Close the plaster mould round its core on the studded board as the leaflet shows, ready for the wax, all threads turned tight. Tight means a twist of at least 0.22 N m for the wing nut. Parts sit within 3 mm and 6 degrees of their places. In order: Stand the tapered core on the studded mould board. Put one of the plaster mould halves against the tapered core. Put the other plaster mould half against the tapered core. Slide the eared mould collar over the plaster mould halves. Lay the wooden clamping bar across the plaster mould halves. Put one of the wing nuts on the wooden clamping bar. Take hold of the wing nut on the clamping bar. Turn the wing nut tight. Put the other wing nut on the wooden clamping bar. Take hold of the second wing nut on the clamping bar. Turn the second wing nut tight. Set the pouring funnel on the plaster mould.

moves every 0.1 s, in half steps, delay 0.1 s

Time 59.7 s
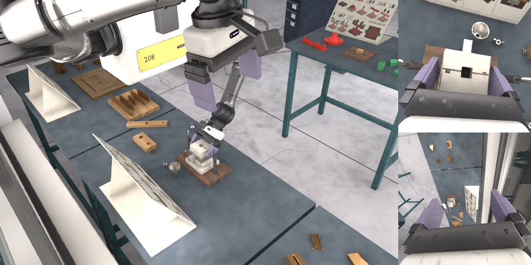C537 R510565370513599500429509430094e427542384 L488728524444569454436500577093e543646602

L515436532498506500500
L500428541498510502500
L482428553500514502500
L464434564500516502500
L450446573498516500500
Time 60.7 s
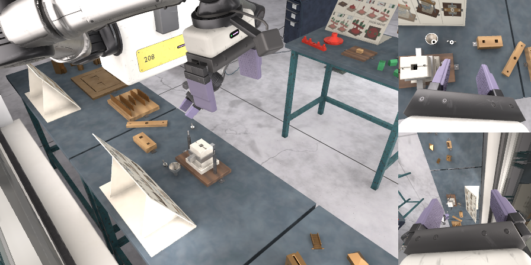C537 R511565370513599500429509430094e427543384 L471701557434568469457500590054e548621619

L428506580498516502500e470500514
L426512580500518502500e469506510
L428518578500518500500
L428524578500518502500
L430532575500518502500
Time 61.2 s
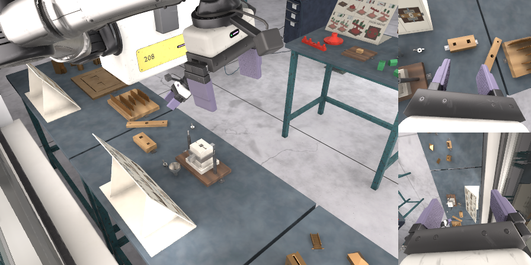C537 R510565370513599500429509430094e427542384 L451703579429567479472500596054e538620623

L433540571500516500500
L432548567500516500500
L437556562500518502500
L443568552500518502500
L450578545500518500500
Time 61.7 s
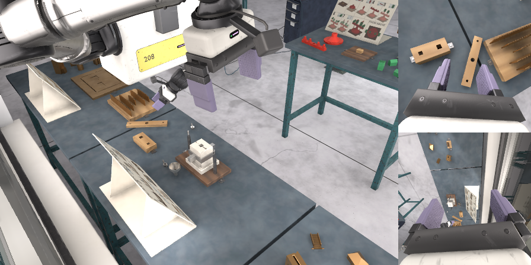C537 R510565370513599500429509430094e427542384 L432716598425566491488501599054e526630622

L458580533500516502500
L470576522502514502500
L484562511502510500500
L491540506500508500500
L498518502
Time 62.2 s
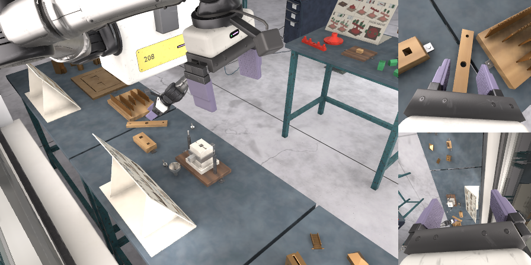C537 R510565370513599500429509430094e427542384 L423735604424565500500501600054e517647609

hold
L500500502
hold
L498502500
L490512500
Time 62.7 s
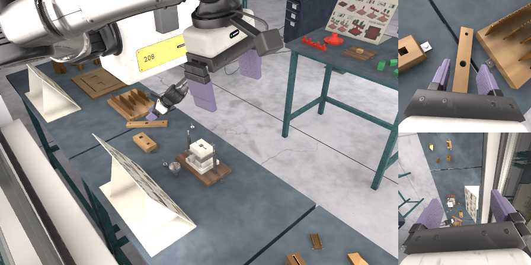C537 R510565370513599500429509430094e427542384 L423737605424565501501501600054e517650607

L480524500502498500500
L469538498
L465544501
L473534499
L485520499
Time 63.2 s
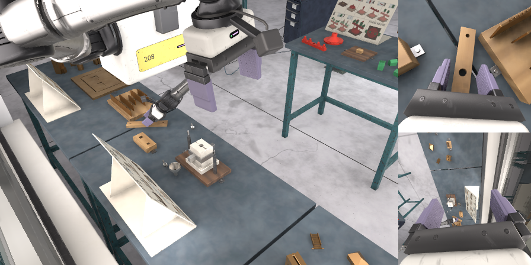C537 R510565370513599500429509430094e427542384 L416745605424565500500500600054e510656600

L496508501502500498500
hold
L498500500
L500502500500500500469
L500500500
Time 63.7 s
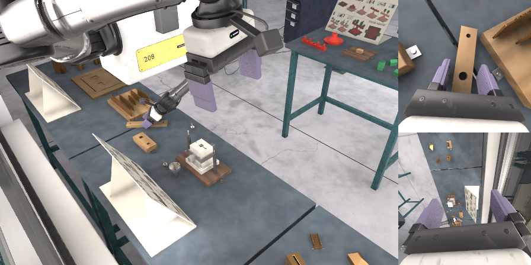C537 R510565370513599500429509430094e427542384 L414747605425566501500499600054e506658597

hold
hold
hold
hold
hold
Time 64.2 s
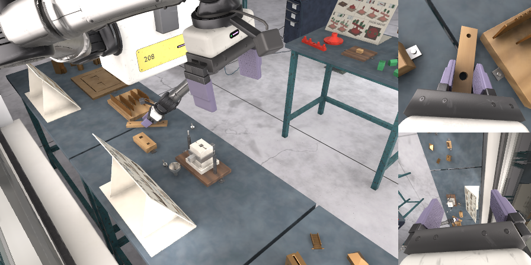C537 R510565370513599500429509430094e427542384 L414747605425566501500499600036e506658597

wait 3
L500490500
L502478498500502500500
L509458492500508500500
L520438480500512500500e533456554
L534428465500516500500
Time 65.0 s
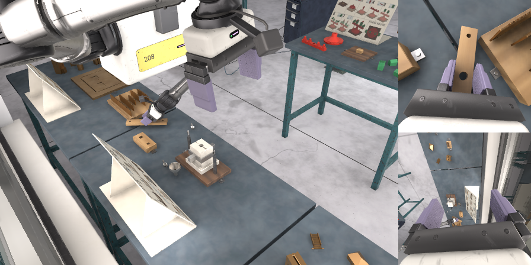C537 R510565370513599500429509430094e427542384 L415742604425566503503499600036e508654603

L547426450498520500500
L553430440498522500500
L560438435500522500500
L561444429500522500500
L563450426500522502500
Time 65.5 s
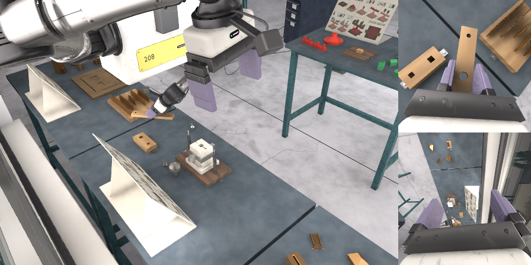C537 R510565370513599500429509430094e427542384 L428723590427566517522500598036e524645610

L565454426500522502500e560516463
L567458425500522500500
L567462425500522500500
L566464423502524502500
L570468421502524502500
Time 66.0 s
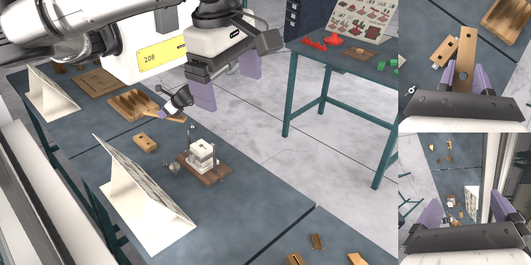C537 R510565370513599500429509430094e427543384 L447710571432567531542500591036e539648602

L570470421500522502500
L570474421500522500500
L571478418500522500500e540522427
L571482418500524500500
L574488420500524500500
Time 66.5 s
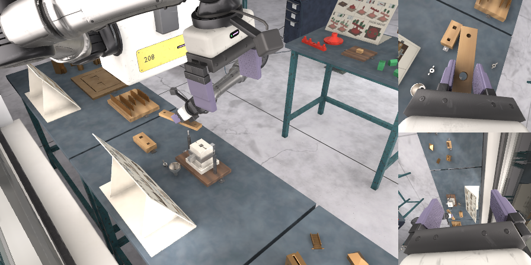C537 R510565370513599500429509430094e427543384 L467702549440566545560500580036e550654586

L568504423502522500500
L565520428502520500500
L550532445500518500500
L535536462500514500500
L519530482
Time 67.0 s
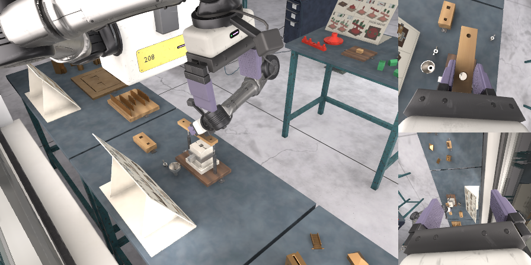C537 R511565370513599500429509430094e427543384 L485705530450566557575500566036e557658567

L507518493
L502508500
hold
hold
hold
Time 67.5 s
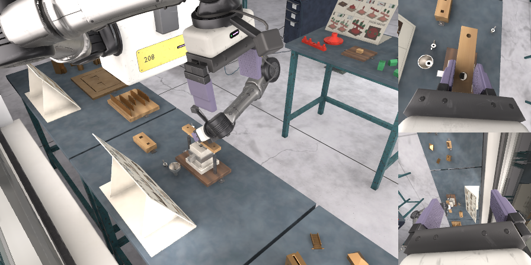C537 R510565370513599500429509430094e427543384 L487709527452566558577500564036e557659564

L498502500
L498504500498502502500
L498506502
L500510502
L500512500
L500512500
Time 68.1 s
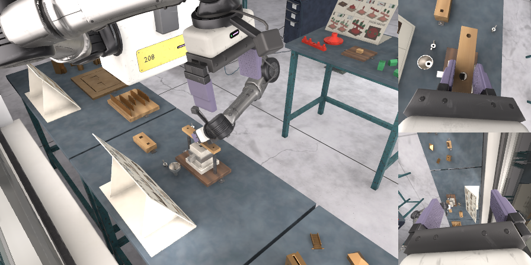C537 R510565370513599500429509430094e427543384 L487711527452566558578501563036e556659564

L500510500
L500510500
L500510500
L500512500
L500512500
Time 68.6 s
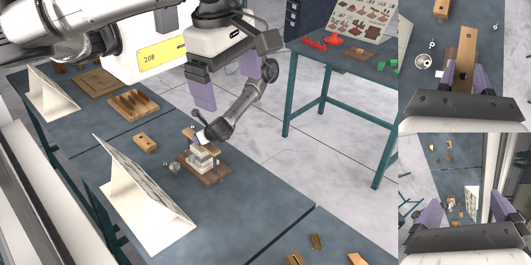C537 R510565370513599500429509430094e427543384 L487714527452566558578501563036e556660564

L500510500
L500510500
L500510500
L500510500
L500512500
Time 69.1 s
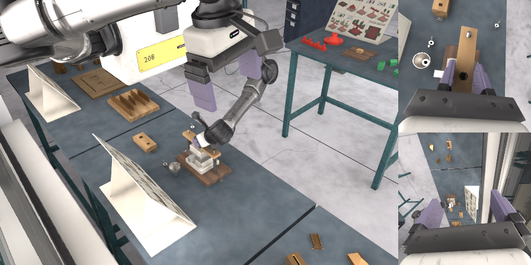C537 R510565370513599500429509430094e427543384 L487717527452566558578501563036e555660563

hold
L500500500
hold
hold
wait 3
L500500500500500500512
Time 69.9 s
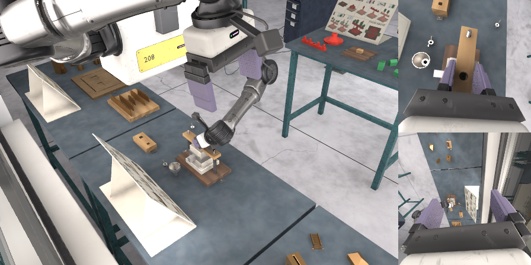C537 R510565370513599500429509430094e427543384 L487718527452566558578501563036e555660563

hold
hold
hold
hold
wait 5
L503492495
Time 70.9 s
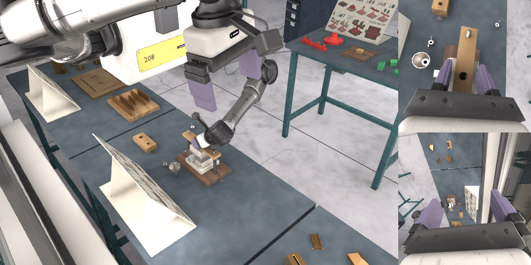C537 R510565370513599500429509430094e427543384 L487718527452566558578501563048e555660563

L508482490
L515470483
L518462478
L516468478
L509478486
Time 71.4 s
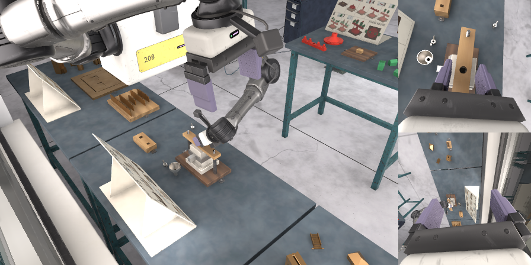C537 R510565370513599500429509430094e427543384 L490712524452566558578501563048e557659562

L505490495
hold
L500500500
hold
B499501500
B493501500
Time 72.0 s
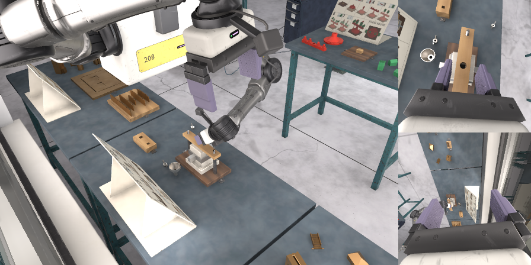C537 R510565370513599500429509430094e427543384 L491709522452566558578501563048e558659561

B482500500
B469500500
B457500501
B448500501
B441501501
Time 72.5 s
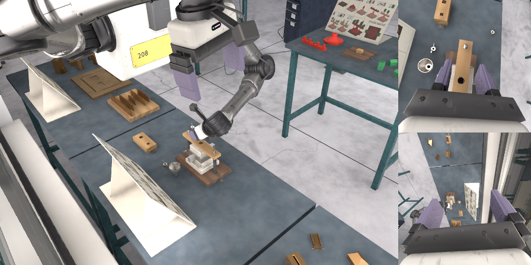C537 R503565380513599500429509430094e419543393 L484709532452566558578501563048e550659571

B437501500
B438500500
B440501501
B445501501
B453500501
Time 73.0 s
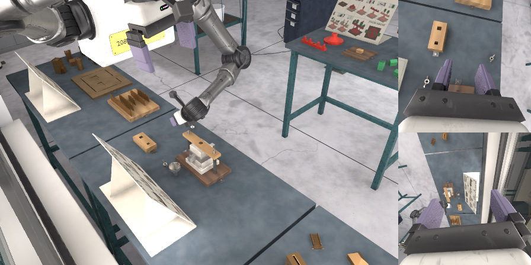C537 R482565406513599500430509430094e399543419 L462709558452566558577501563048e529659597

B464500500
B476500500
B489501500
hold
hold
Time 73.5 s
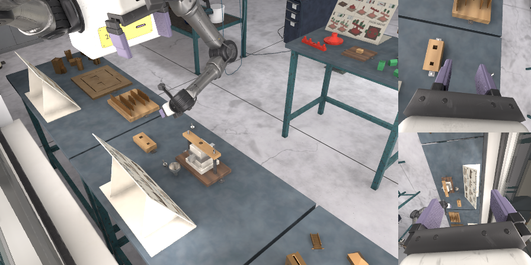C537 R471566420513599500430509429094e388543433 L451709572452565558577501563048e518659611

hold
hold
hold
hold
L505502505498502498476
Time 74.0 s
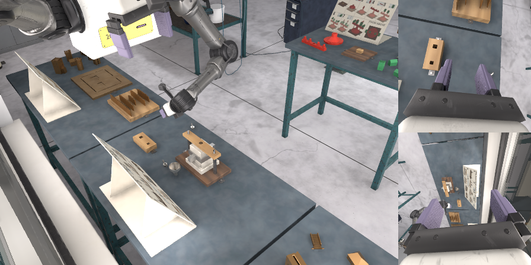C537 R471565419513599500430509429094e388543432 L452709571452566558577501563048e518659610

L510506510493504495500
L520512518488508490500
L527518525483512487500
L533522530476514484500
L537524533474516483500
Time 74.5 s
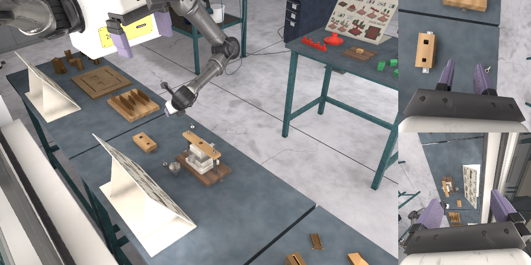C537 R471565419513599500430509429094e388543432 L456712576461575553582501558035e521656614

L537526533474516483500
L537526533474518483500
L535528532473518485500
L535530532471516487500
L535530530471516487500
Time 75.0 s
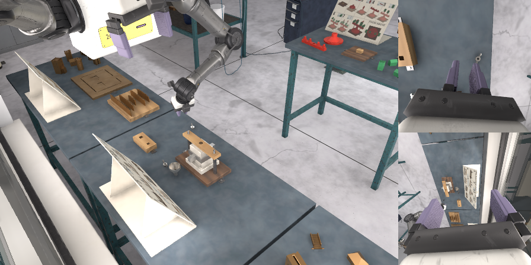C537 R471565419513599500430509429094e388543432 L466720585481591536590501543024e525649624

L532532528471516487500
L529536525471516487500
L527538523471516489500
L522538516472516491500
L516534511476514493500
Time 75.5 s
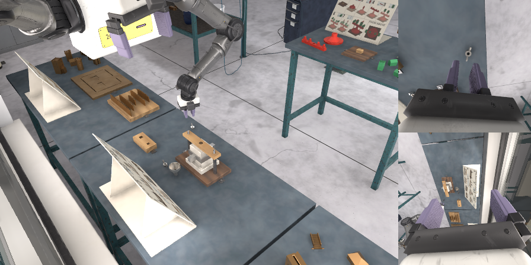C537 R471565419513599500430509429094e388543432 L474729592496599512596501529024e527641635

L509526506483510495500
L505516503489506496500
L502508502
L500502500498500500500
hold
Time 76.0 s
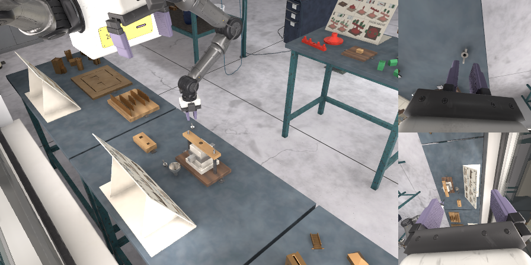C537 R471565419513599500430509429094e388543432 L476735593500600500597500522024e525640638

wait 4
L502500498
hold
hold
hold
L498516500
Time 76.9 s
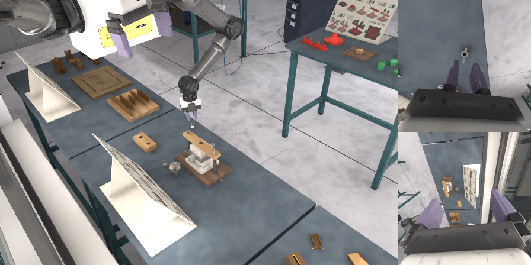C537 R471565419513599500430509429094e388543432 L477735593500600500597500523024e526640638

L498534502e493516487
L498548502
L502554500
L500544500
L500526500
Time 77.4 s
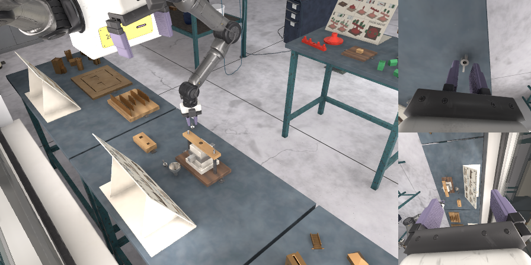C537 R471565419513599500430509429094e388543432 L476744593500600500597500523024e523645635

L500510502
hold
L500500500
L500500500500500500476
hold
L500500500
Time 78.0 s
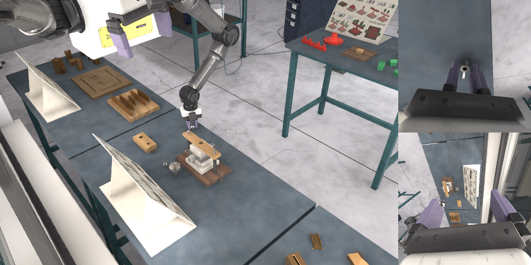C537 R471565419513599500430509429094e388543432 L476748593500600500597500523024e522646634

hold
hold
hold
hold
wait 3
L500492500
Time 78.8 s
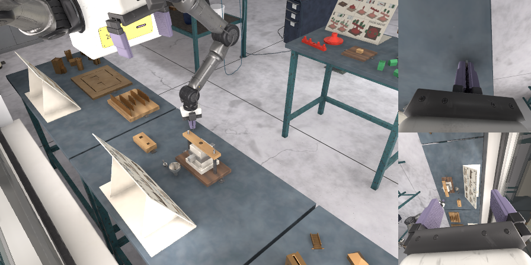C537 R471565419513599500430509429094e388543432 L476748593500600500597500523003e522646634

L499480496500496500500
L500462488500490500500
L499444476500484500500
L500430457500474498500
L498424441500468500500e513494491
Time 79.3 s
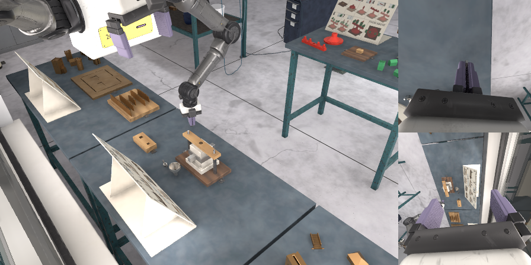C537 R471565419513599500430509429094e388543432 L476740590500600500596500529003e523644636

L498424429500466500500e510504480
L500428420500464498500e503514475
L498434417500464500500e496522468
L497436413500464500500e494528458
L498440411500464500500
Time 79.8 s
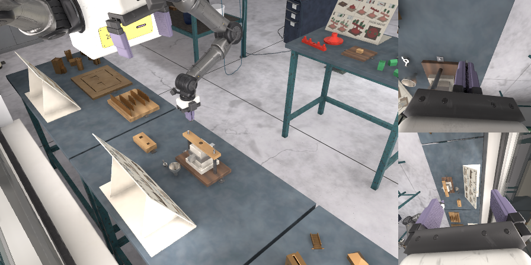C537 R471565419513599500430509429094e388543432 L476720571500600500581500558003e525646631

L496446411500464500500
L497462413500466500500
L498478417500468498500
L499498433500474498500
L499514455500482500500
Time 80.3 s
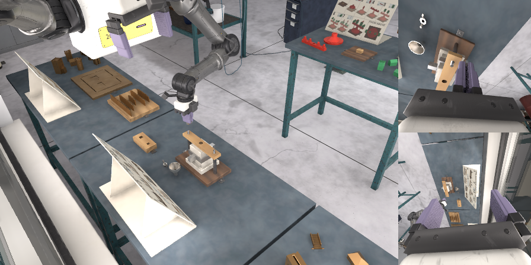C537 R471565419513599500430509429094e388542432 L476707548501600501558499581003e520656616

L500518478
L500512492498496500500
L500506500
L500502502
hold
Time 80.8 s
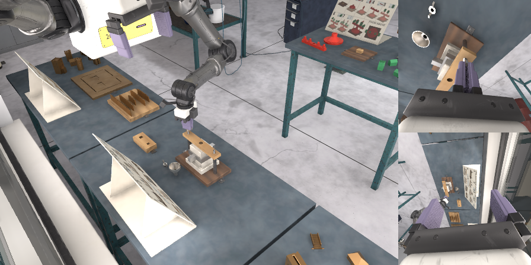C537 R471565419513599500430509429094e388542432 L476710541501600500550500586003e517659612

hold
L500500500
L500502500
L500506500
L500510500
L500510500
L500512500
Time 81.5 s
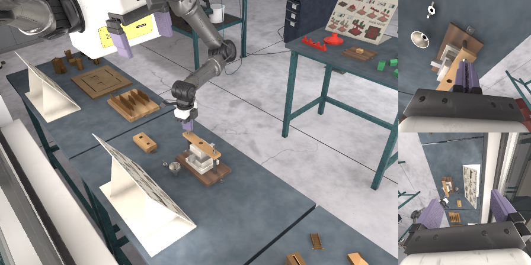C537 R471565419513599500430509429094e388542432 L476712541500600500550500586003e517659612

L500512500
L500510500
L500508500
L500500500
hold
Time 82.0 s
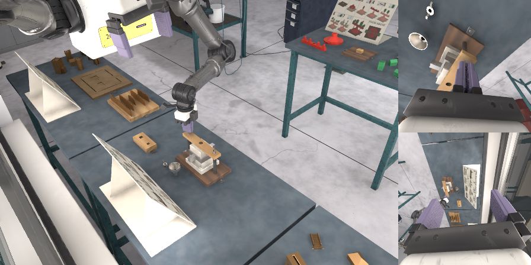C537 R471565419513599500430509429094e388542432 L476714541500600500551500586003e516659612

hold
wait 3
L502500498500524500500
L502500498500550500500
L502500498500578500500
L502500498500600500500
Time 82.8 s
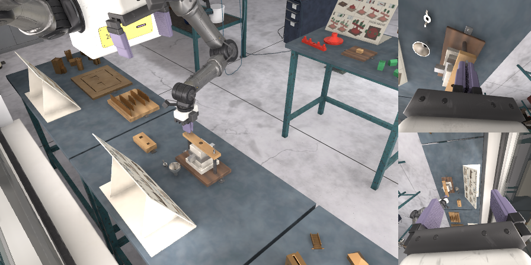C537 R471565419513599500430509429094e388542432 L476714541500600500571500571003e518658611

L502500498500610500500e549470458
L502500498500612500500
L502500498502610498500
L501500496502606498500
L502500498502588500500e531474459
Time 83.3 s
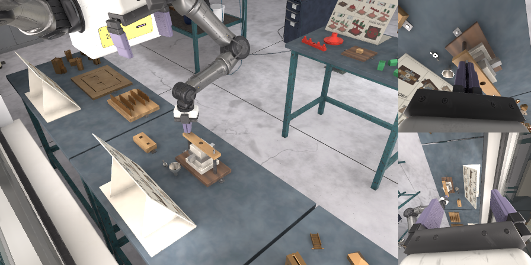C537 R471565419513599500430509429094e388542432 L476714541500600499597500477003e530651601

L502500498502564500540
L502500498500536498540
L502500498500512498540
L502500498502502500539
L500500500502500500500
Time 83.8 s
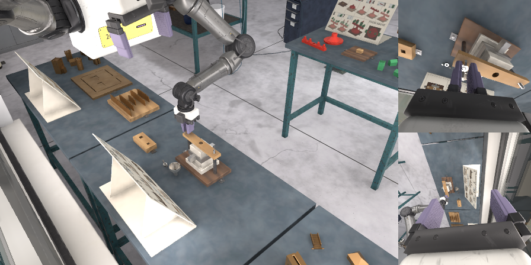C537 R471565419513599500430509429094e388542432 L476714541500600499580500441018e535647595

L500500500
hold
hold
L505502503
L524502516500494500500
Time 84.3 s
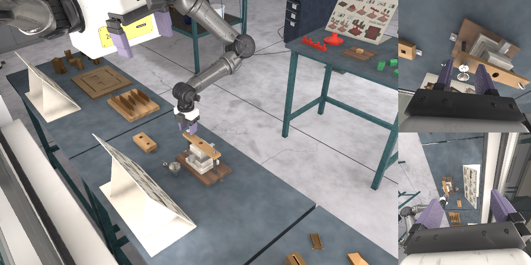C537 R471565419513599500430509429094e388542432 L476714541500600500580500441044e535647594

L545502530500488500500
L549502523500486500500
L540504504500486500500
L530504486500486500500
L525504474500486498500
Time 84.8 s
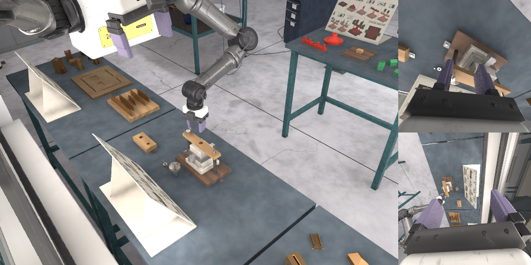C537 R471565419513599500430509429094e388542432 L486715545500600500586500450044e538642602

L508504460498486498500
L487504447498486500500
L474504442500486500500
L471502447500486500500
L467502470500486500500e481520467
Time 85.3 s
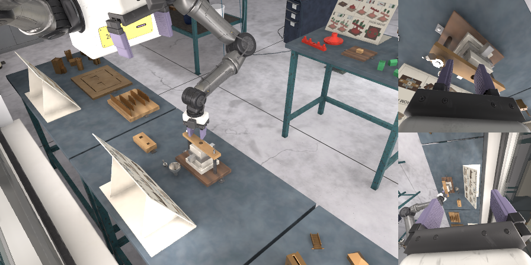C537 R471565419513599500430509429094e388542432 L484716533500600500592500462044e536646595

L466504495500486500500
L467504511500488500500
L472504524500488500500
L488504543498486500500
L502506561500486500500
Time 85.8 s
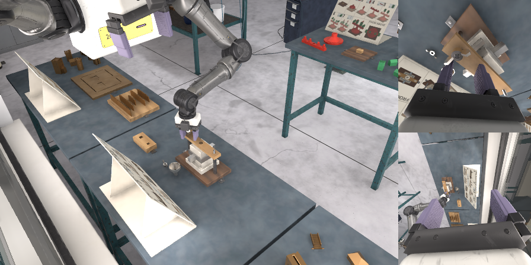C537 R471565419513599500430509429094e388543432 L477717534500600500596500473044e531651592

L514504571500486500500
L520502567500486500500
L528500545500486500500
L532500518500486500500
L535500503502486500500
